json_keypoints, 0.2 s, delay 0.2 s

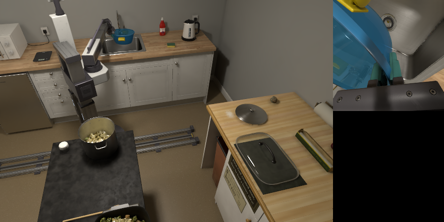R 557 649 1042, 30 3 -95, -95 -9 -30, 9. Base. Camera -452 -1722 2107, 45 60 -67, 80 -60 0
{"arm": {"points": [521.1, 645.0, 1156.8, 571.0, 650.2, 1046.8, 543.3, 647.4, 1038.0]}, "base": [0.0, 0.0, 0.000]}

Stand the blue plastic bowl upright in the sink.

{"arm": {"points": [520.0, 645.5, 1142.0, 566.7, 650.0, 1031.1, 547.4, 648.0, 1024.7]}}
